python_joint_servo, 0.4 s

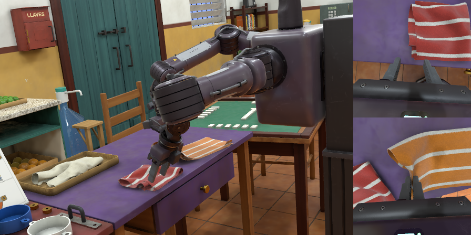R joints 103 -9 -117 63 -73 24 -8, 523 53 870, -1 -6 -100, -18 -98 6, 4. L joints 86 89 -102 140 -58 -33 -48, 391 293 861, 47 1 -88, 1 -100 0, 49. Torso joints 674. Base. Camera -427 1213 1341, 60 -77 -24, -80 -59 -11
right.servo_j([1.799, -0.151, -2.047, 1.100, -1.267, 0.422, -0.138])
right.gripper.move(0.004)
left.servo_j([1.504, 1.562, -1.778, 2.439, -1.020, -0.573, -0.846])
left.gripper.move(0.049)
torso.move(0.674)
base.move(0.000, 0.000, 0.000)

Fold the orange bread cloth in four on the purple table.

right.servo_j([1.839, 0.078, -1.963, 1.347, -1.216, 0.346, -0.096])
right.gripper.move(0.002)
left.servo_j([1.504, 1.563, -1.779, 2.439, -1.019, -0.573, -0.848])
